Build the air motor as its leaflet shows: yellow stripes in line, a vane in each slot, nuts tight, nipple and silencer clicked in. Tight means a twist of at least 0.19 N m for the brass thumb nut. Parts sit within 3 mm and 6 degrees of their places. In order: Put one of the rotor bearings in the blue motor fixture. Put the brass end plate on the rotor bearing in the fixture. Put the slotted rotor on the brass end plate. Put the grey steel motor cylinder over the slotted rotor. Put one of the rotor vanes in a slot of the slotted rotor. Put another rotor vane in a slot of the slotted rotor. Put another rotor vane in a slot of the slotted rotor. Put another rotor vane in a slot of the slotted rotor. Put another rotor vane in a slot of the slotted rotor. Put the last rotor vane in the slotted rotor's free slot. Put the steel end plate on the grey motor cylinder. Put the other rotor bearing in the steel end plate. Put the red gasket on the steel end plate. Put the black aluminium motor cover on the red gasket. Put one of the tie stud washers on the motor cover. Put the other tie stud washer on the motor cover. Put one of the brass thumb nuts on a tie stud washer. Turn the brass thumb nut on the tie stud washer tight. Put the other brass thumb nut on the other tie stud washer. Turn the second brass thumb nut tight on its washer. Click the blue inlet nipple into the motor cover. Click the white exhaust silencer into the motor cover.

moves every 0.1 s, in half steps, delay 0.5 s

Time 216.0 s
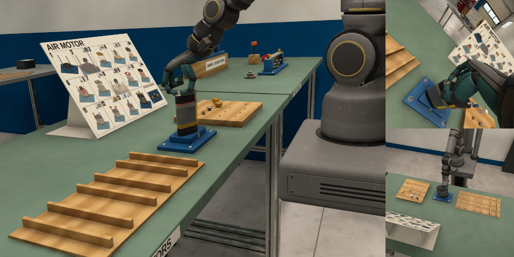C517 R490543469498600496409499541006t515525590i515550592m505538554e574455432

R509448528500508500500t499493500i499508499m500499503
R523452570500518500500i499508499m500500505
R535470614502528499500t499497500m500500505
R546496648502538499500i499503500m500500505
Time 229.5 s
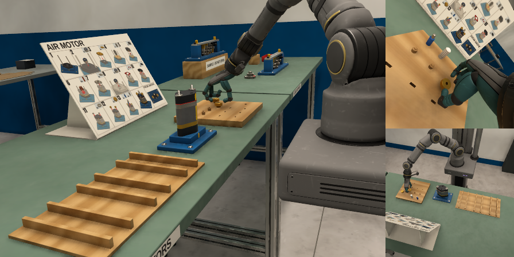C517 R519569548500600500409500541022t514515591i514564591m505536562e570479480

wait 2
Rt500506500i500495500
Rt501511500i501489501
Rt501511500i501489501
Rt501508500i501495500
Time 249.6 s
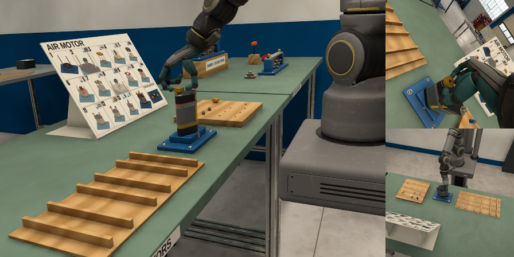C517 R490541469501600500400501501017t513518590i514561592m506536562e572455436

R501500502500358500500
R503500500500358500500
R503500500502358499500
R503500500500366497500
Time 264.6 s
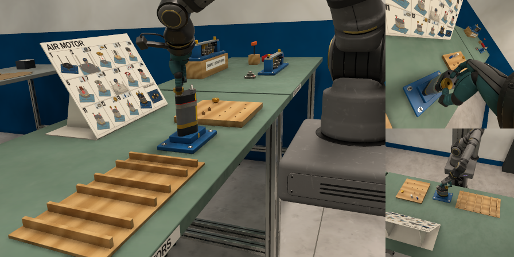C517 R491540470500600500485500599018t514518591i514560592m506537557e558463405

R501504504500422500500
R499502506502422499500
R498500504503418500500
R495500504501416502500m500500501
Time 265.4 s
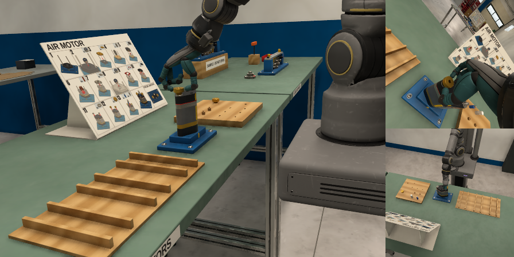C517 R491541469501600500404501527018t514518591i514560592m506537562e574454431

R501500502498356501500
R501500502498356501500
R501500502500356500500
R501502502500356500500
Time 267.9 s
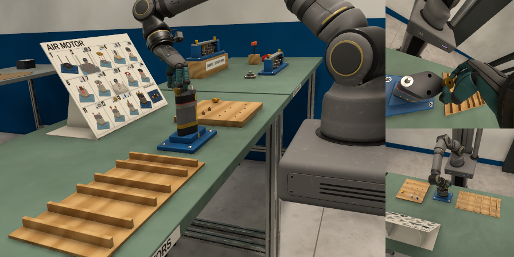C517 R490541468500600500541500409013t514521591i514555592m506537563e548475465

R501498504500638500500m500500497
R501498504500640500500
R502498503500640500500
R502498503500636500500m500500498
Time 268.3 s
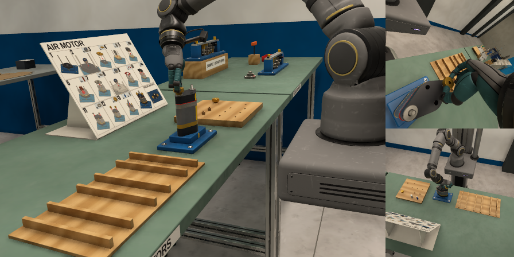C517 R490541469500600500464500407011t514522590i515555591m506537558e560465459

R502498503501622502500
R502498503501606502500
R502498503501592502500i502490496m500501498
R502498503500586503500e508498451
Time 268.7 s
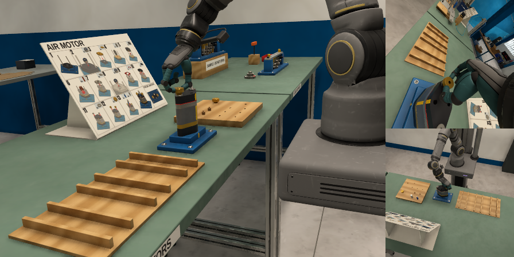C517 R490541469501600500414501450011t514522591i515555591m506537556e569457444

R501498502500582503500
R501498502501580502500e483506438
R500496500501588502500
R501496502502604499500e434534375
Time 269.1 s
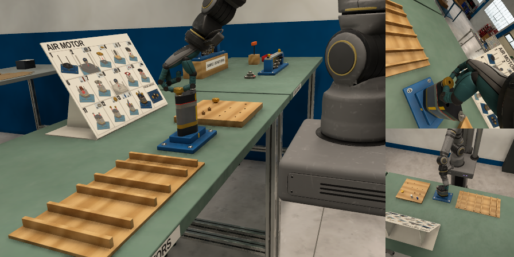C517 R490541469501600500401501515011t515523590i514555591m506537554e574455432

R501498502502622499500
R501504502500632497500
R500508500499636498500
R500508500500638500500
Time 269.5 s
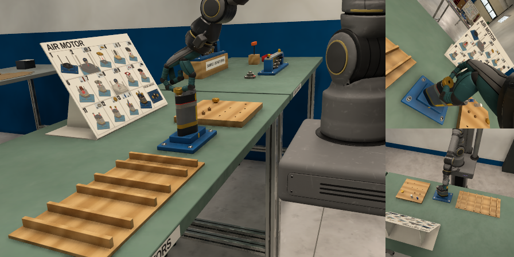C517 R490541469500600499418500557011t515523590i515555592m506538553e573455422

R500508500500638500500
R500508500500638500500e387588499
R500508500499638498500
R498508501499638498500
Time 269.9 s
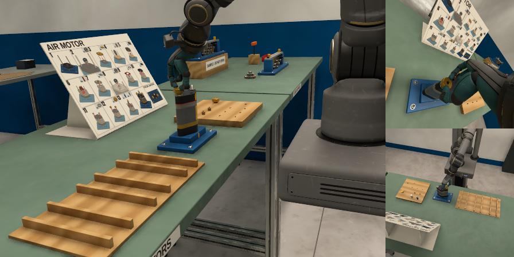C517 R491540469500600500480500598011t514523591i515554592m506538553e558466401

R498508501499628498500e414556569
R498506501499606498500e436540568
R500506503499574498500
R500506503499542498500
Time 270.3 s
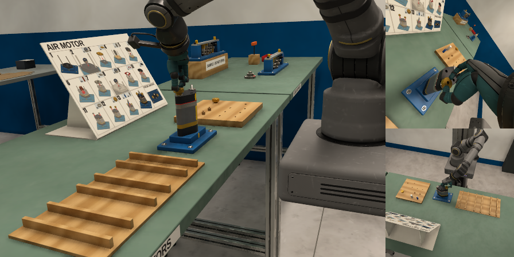C517 R491540469499600500546500589011t514522590i515554592m506538553e540480397

hold
hold
hold
hold
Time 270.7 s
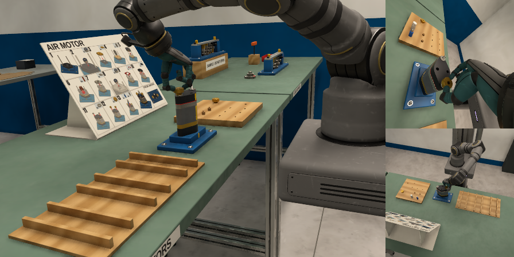C517 R491540468500600501591500541011t514522590i515555591m506538553e528488407

R501506504498498501500t501505499i501494498
R501508504498490501500t500501500i500499500
R501508504498470501500t500499500i500501500
R502504503500444500500t500498500i500502500
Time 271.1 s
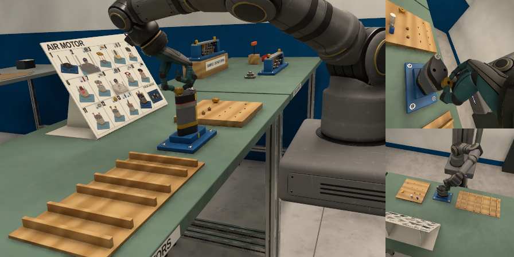C517 R491541468500600501596499528011t514523590i515555591m506538553e526489409

R502498503500410500500t500497500i500502500
R501494502500384500500t500497500i500503500e577442440
R501494502500368500500t499497500
R501494502500362500500t499497500
R501496502500358500500t499499500i499502500m500500501
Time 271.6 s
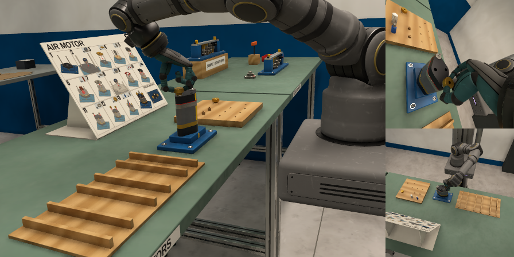C517 R491542469500600500592500540013t513521590i515556591m506538553e528488406

R500498503500358500500t500501500m500499505
R498500501500358500500t501501500m500498506e620404560
R498500501500360500500m500499506
R497502500501368502500m500500505
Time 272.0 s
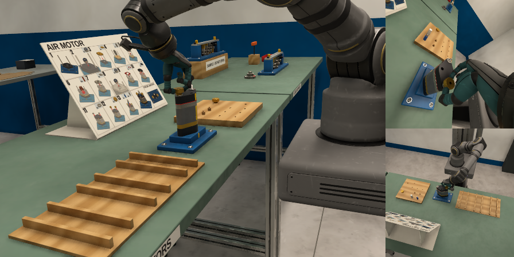C517 R491542469500600500548500588018t513518590i515559591m506538553e541478398

R499504498501376502500
R499506498500390500500
R500510500499404498500m500500501
R500510503500416497500
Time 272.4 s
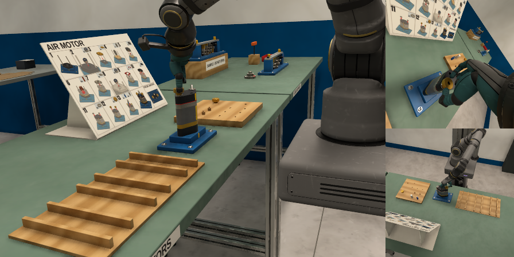C517 R491541470500600500471500596018t513518590i514560591m506536558e560463404

R501508504502420499500
R499504506501416502500
R498500504501406502500
R494498502500394503500
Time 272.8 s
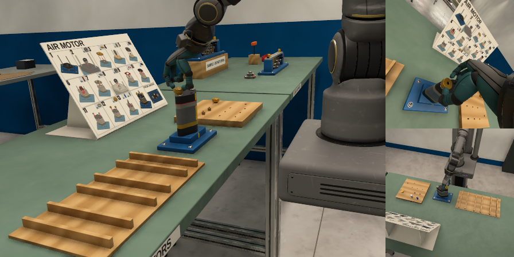C517 R490540469499600500423500564018t514518590i514560591m506537561e573455424

R493496500500380503500
R496498501500370503500
R498498501500364503500e461534609
R501500502500362503500
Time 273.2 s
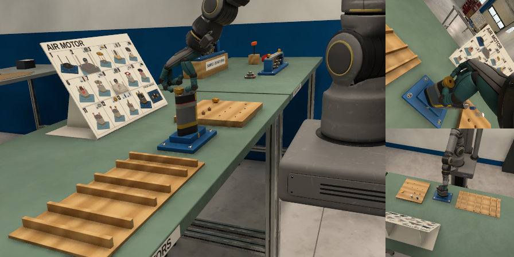C517 R491542469501600500403502524018t514518590i514560591m506536562e574455433

R501498502498360501500
R501500502498360501500
R501500502500362500500
R501502502499370498500
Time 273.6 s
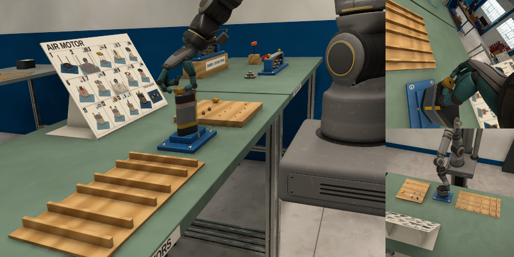C517 R490542469501600500413501450018t514518590i514560591m506536562e568458446

R501500502500390497500
R500500500500418497500
R500500500502452499500
hold
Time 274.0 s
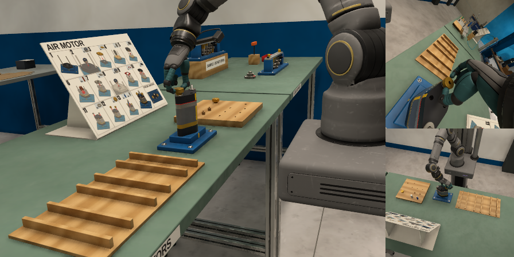C517 R490541469499600500465500406018t514518590i514560591m506536562e559467462

R502500499500492500500
hold
hold
Rt500501500i500499500
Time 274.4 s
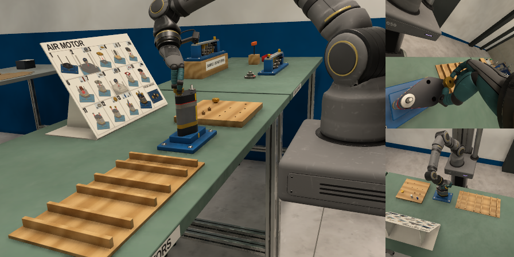C517 R490542469500600500525500403018t514518590i514560591m506536562e551474466

Rt501505500i501495500
R498498501500502500500
R498498501500504500500i501495500
R500498500500508500500t500499500i500495500
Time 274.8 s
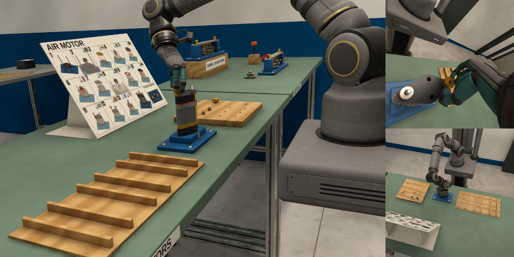C517 R490542468500600500529500404018t514518590i514560591m506536562e550475466

R501500502500514500500t500505498i501493497
R501500502500524500500t501513495i502487493m500500498
R500500503500536500500t502520490i504482488m500500497
R500498503500552500500t502519491
R500498503500566500500t502521490i504480488m500500497
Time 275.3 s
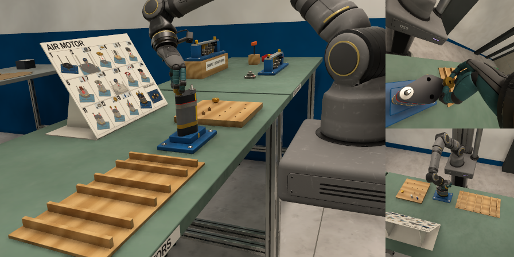C517 R490542469500600500527500404012t514522591i515556592m506536562e550475466

R500498503500582500500m500500497
R500500503500594500500
R500500503500600500500t503521489i504479487m500500497
R500500503500602500500
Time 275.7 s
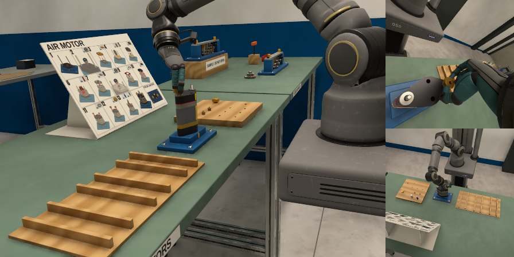C517 R490542468500600500509500400011t514522590i514555592m506537559e553472466

R500500503500604500500
R499500506500604500500m500501498
R501500504500604500500
R501500504500604500500
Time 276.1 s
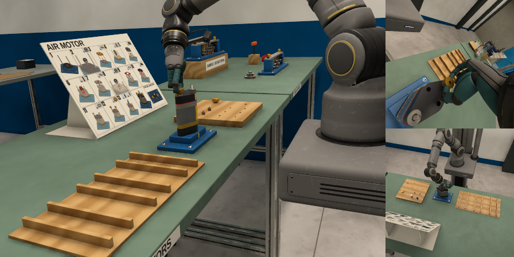C517 R490542469500600500469500405010t513523591i516555592m506537556e561465460

R501500504500604500500
R501500504500604500500
R502500506500600500500
R502500506500596500500
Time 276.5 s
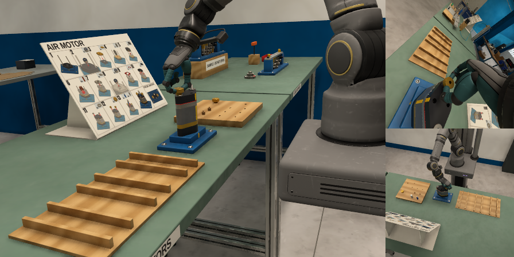C517 R490542469500600500422500437011t513523591i514555592m506537554e568458449

R502500503500590500500
R502498503501586502500e504498449
R502498503501580502500
R502498503501568502500e484504445
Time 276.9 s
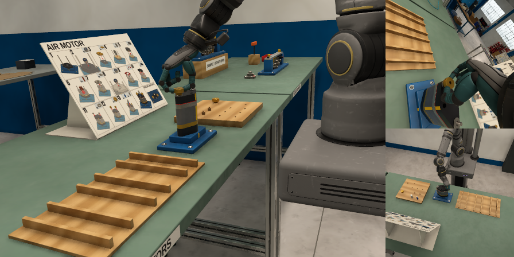C517 R490542469501600500400501490011t511523591i514555592m506538553e572455436

R502500503501550502500t509521489i504480487
R504500505500532500500
hold
hold
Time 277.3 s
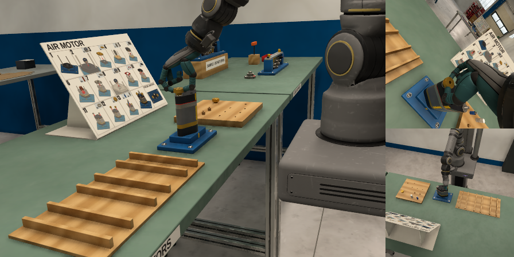C517 R490542469500600500410500544010t509523591i515555592m506538553e574455428

hold
hold
Rt510519490i503481489
Rt505509497i501491496
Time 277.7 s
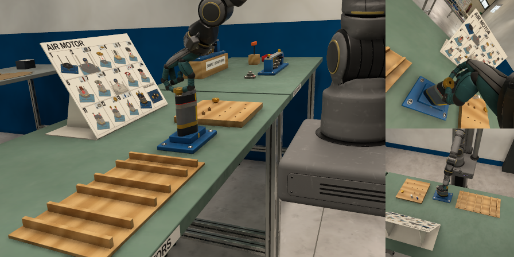C517 R490542469499600500422499562010t509523591i515555592m506538553e572455422

Rt500499500i500500501
Ri500501500
Rt499498500i499502500
Rt499497500i499503500
Rt499496500i500504500
Rt502494500i499507499m500499504
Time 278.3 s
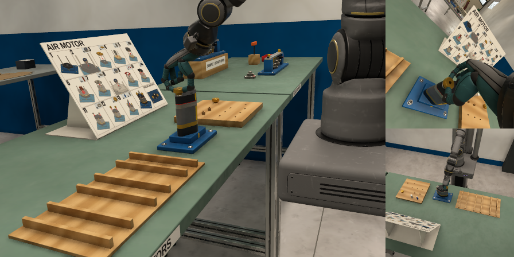C517 R490542469499600500423500563010t509523591i516555592m506538553e572455422

Rt504496500i499505499m500500505
Rt505498500m500500505
Rm500500505
Rm500499504
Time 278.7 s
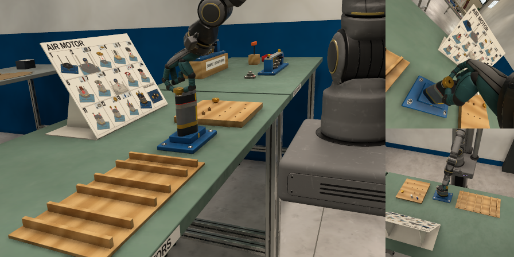C517 R491542469500600500423500564014t508521591i515557593m506538553e572455422

hold
Rm500500502
hold
Rt501500500
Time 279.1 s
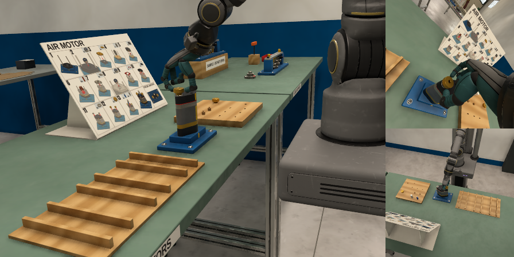C517 R491542469500600500423500564021t512516591i514563592m506537558e572455422

hold
R498500501500498500500t501501500i500499500
R498500501500496500500t500505499i500495499m500500499
R498498501500488500500t500501500i500499500m499500500
R498498501500466500500t500505498i500495498m500500499
R498500501500446500500t500499500i500501500m500500501
R500502503500430500500
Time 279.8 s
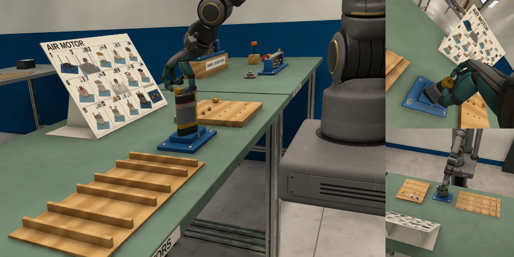C517 R491542469500600500423500564021t514516591i514563592m506537562e572455422

R500504503500424500500
R498500504500422500500
R497500502501424502500
R497498502500430503500
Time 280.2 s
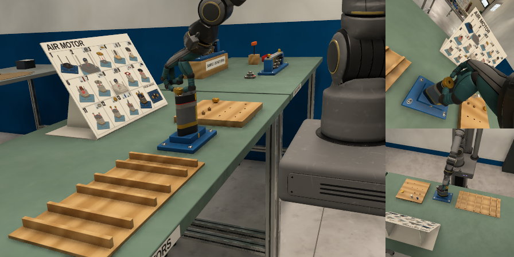C517 R490541469500600500417500555016t514520590i514559591m505537562e574455426

R497498502500450503500
R498498501
hold
hold
